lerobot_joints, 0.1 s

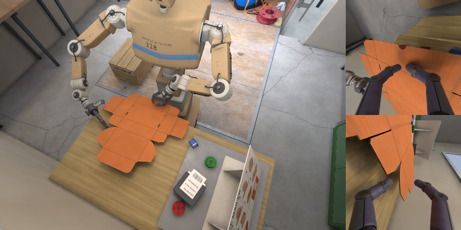R joints 60 49 -92 68 7 39 63, 549 -221 937, 48 85 -21, 4 22 98, 50, tips 0 -34 146, 0 33 147. L joints 76 21 -114 124 -24 -48 65, 300 -10 867, 33 -58 -74, 20 81 -55, 9, tips 0 13 146, 0 -13 147. Torso joints 518. Base. Camera 795 301 1833, -41 -16 -90, -29 96 -4
{"right_j1.pos": 60.2, "right_j2.pos": 48.9, "right_j3.pos": -91.7, "right_j4.pos": 68.0, "right_j5.pos": 7.1, "right_j6.pos": 39.3, "right_j7.pos": 63.2, "right_grip.pos": 40, "right_thumb_x.pos": 0.0, "right_thumb_y.pos": -33.8, "right_thumb_z.pos": 145.7, "right_index_x.pos": 0.0, "right_index_y.pos": 32.7, "right_index_z.pos": 146.7, "left_j1.pos": 76.2, "left_j2.pos": 21.0, "left_j3.pos": -114.1, "left_j4.pos": 124.2, "left_j5.pos": -24.4, "left_j6.pos": -47.8, "left_j7.pos": 65.0, "left_grip.pos": 7, "left_thumb_x.pos": 0.0, "left_thumb_y.pos": 12.7, "left_thumb_z.pos": 145.6, "left_index_x.pos": 0.0, "left_index_y.pos": -12.6, "left_index_z.pos": 146.5, "t1.pos": 518.5, "forward.pos": 0.0, "left.pos": 0.0, "turn_left.pos": 0.0}

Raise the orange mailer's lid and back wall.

{"right_j1.pos": 60.8, "right_j2.pos": 44.0, "right_j3.pos": -91.2, "right_j4.pos": 65.2, "right_j5.pos": 5.9, "right_j6.pos": 37.1, "right_j7.pos": 63.0, "right_grip.pos": 39, "right_thumb_x.pos": 0.0, "right_thumb_y.pos": -33.9, "right_thumb_z.pos": 145.8, "right_index_x.pos": 0.0, "right_index_y.pos": 32.6, "right_index_z.pos": 146.8, "left_j1.pos": 76.2, "left_j2.pos": 21.0, "left_j3.pos": -114.1, "left_j4.pos": 124.2, "left_j5.pos": -24.4, "left_j6.pos": -47.8, "left_j7.pos": 64.9, "left_grip.pos": 10, "left_thumb_x.pos": 0.0, "left_thumb_y.pos": 16.7, "left_thumb_z.pos": 147.6, "left_index_x.pos": 0.0, "left_index_y.pos": -13.0, "left_index_z.pos": 146.6, "t1.pos": 518.4, "forward.pos": 0.1, "left.pos": -0.2, "turn_left.pos": 0.0}
